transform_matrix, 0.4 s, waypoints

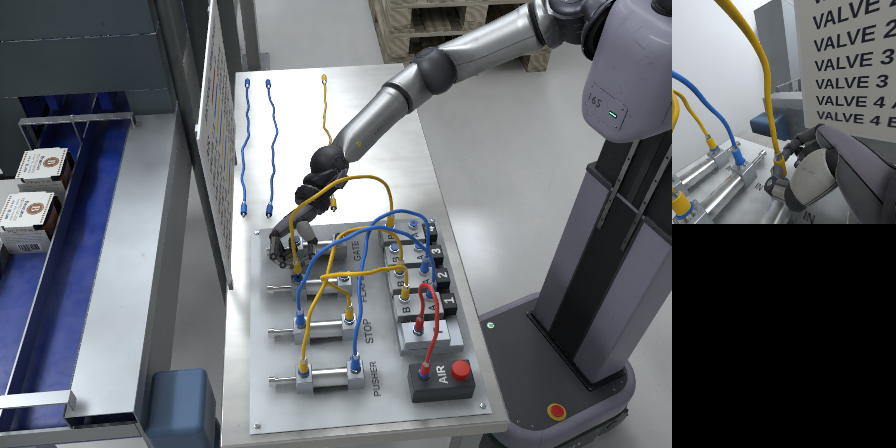R 677 -45 77, 16 83 -53, 98 -17 3, 3, tips 16 27 91, 16 48 92, 5 38 53, -8 36 46. Base. Camera 892 588 893, -29 -62 -73, -91 42 -1
matrix: 0.068 0.984 0.164 0.677 0.528 -0.175 0.831 -0.045 0.847 0.030 -0.531 0.077; gripper: 0.003; thumb: 0.016 0.027 0.091; index: 0.016 0.048 0.092; middle: 0.005 0.038 0.053; ring: -0.008 0.036 0.046
base: 0.000 0.000 0.000

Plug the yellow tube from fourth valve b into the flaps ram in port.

matrix: 0.052 0.983 0.174 0.676 0.537 -0.175 0.826 -0.045 0.842 0.050 -0.537 0.064; gripper: 0.000; thumb: 0.018 0.042 0.083; index: 0.018 0.034 0.082; middle: 0.005 0.037 0.054; ring: -0.008 0.035 0.047
